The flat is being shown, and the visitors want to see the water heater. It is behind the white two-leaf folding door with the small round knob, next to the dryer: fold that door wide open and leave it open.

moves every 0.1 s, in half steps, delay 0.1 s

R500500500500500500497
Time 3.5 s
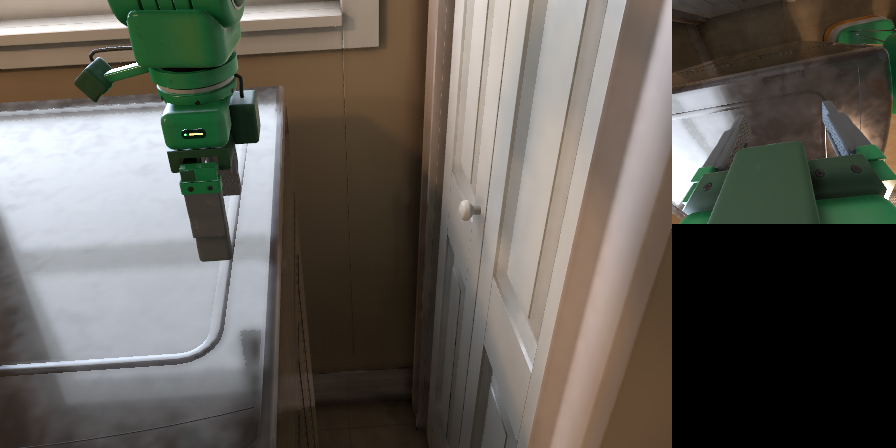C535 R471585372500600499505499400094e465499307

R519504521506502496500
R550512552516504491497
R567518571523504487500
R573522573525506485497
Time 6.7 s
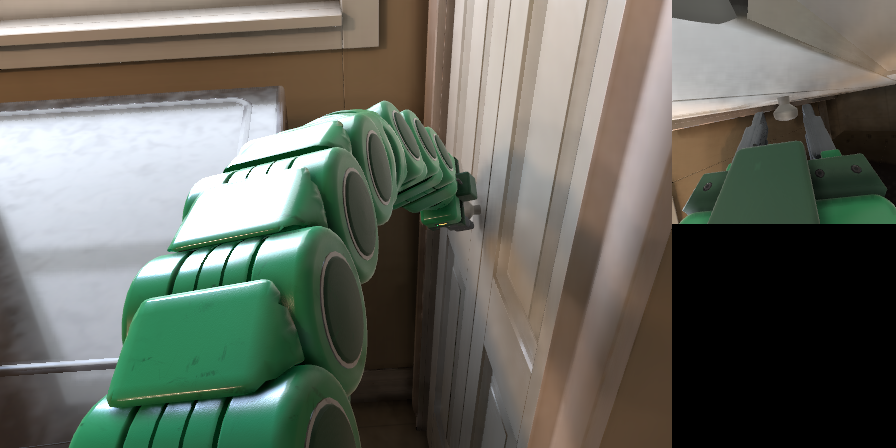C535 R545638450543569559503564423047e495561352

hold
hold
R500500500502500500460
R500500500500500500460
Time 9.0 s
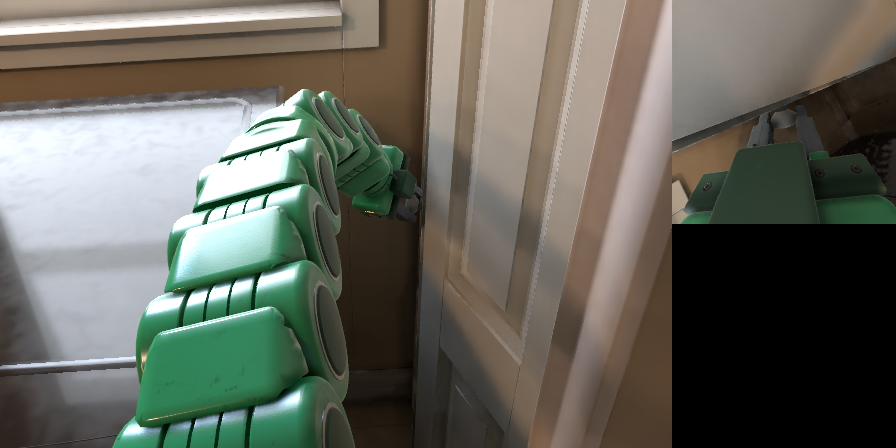C535 R524640457547574548469565431032e485571360

R477500517508508504521
R489500512506504502500
hold
hold
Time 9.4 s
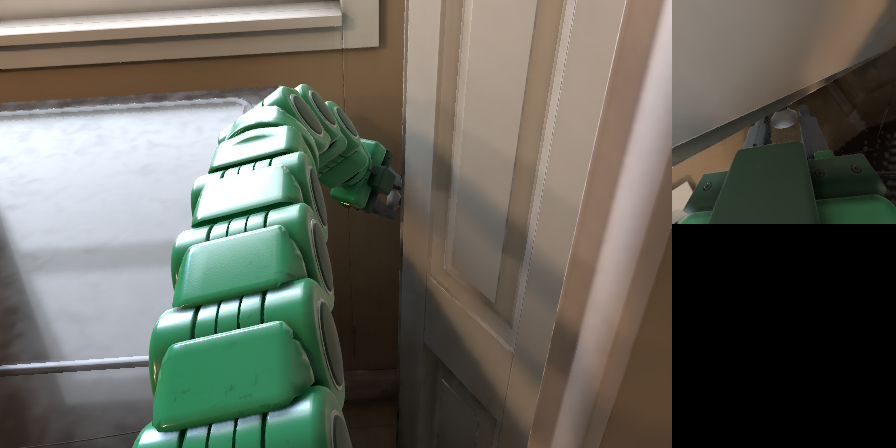C535 R519640460547575547461565435045e483575362

hold
R500500500
hold
hold
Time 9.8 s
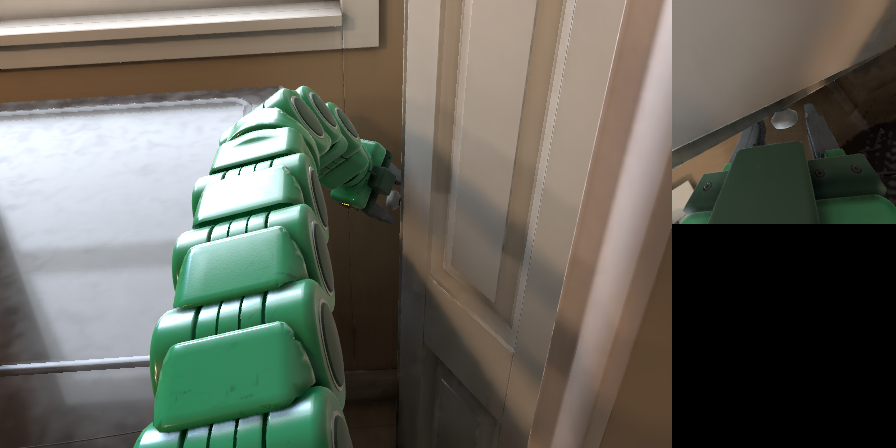C535 R519640461547574548461566436052e483575362

hold
R481470483
R461444466498500498495e455428472
R464436456496496496500e456424464
R472448453494494496500e464436460
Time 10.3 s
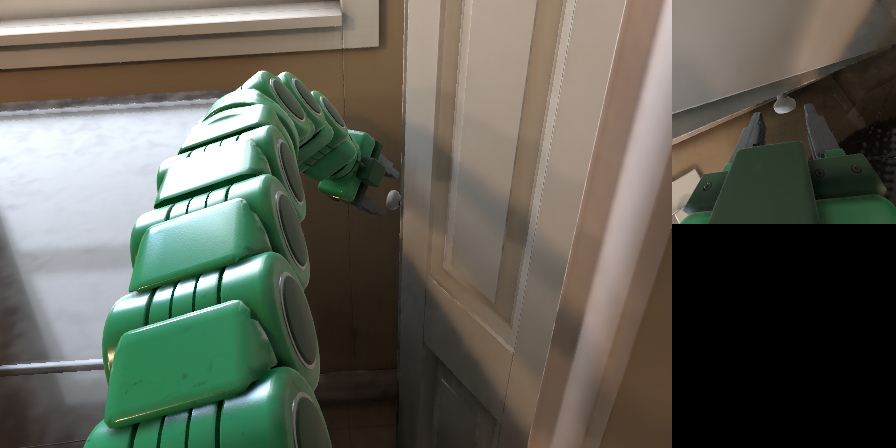C535 R514633456547574548462566435052e478567359

R482454449492492496500e470444457
R492460446490490494500e470446457
R496466444490488492500
R501466440490486492479
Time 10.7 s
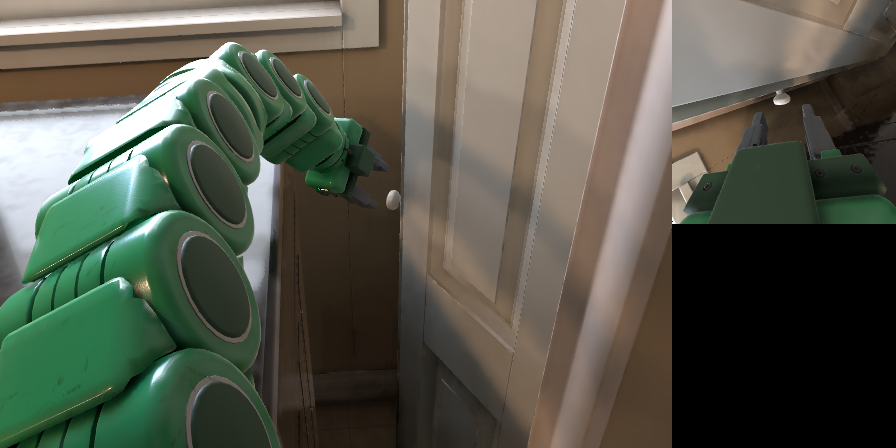C535 R511623445547574548470565430047e471554350

R501462434488486489500
R505460428486486489484
R512460418483486487500
R520466411481488487496
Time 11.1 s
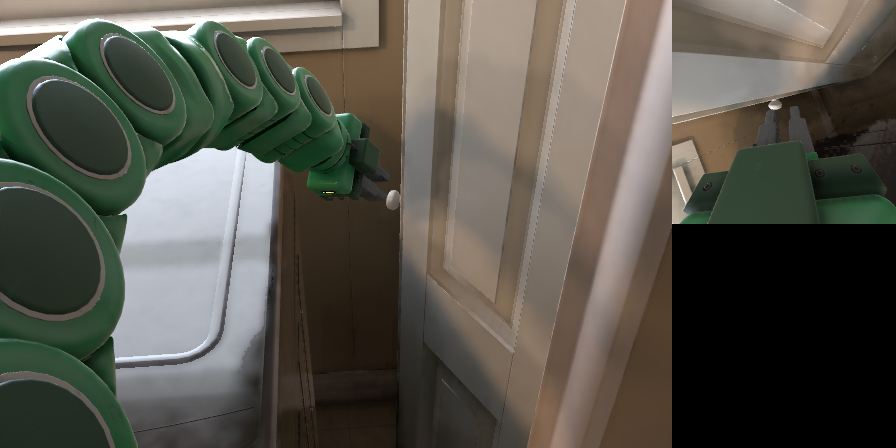C535 R512615430547574548483561422017e461541339

R532470405479492487500
R544480404477496487496
R552486402475500485500
R556490404475502485500
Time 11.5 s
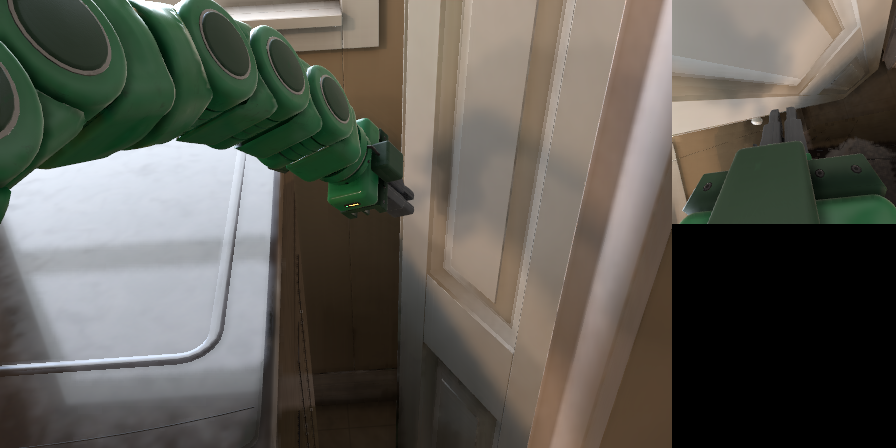C535 R520609410552576540494550414009e457530329

R558490402475502485500
R558486402475502485492
R560488407475502487500
R562492413477502487500
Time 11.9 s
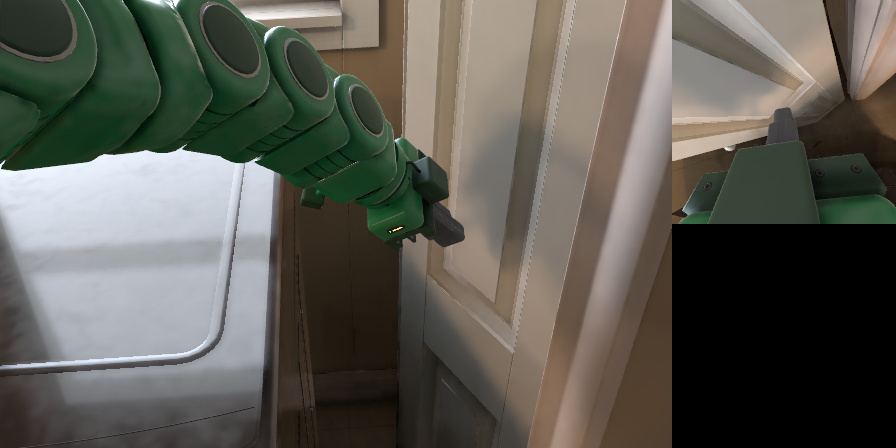C535 R532607389560576527498535406000e457525322

R561494433482502489500e523492487
R562498453486502493500
R559502471
R553504484496500498500
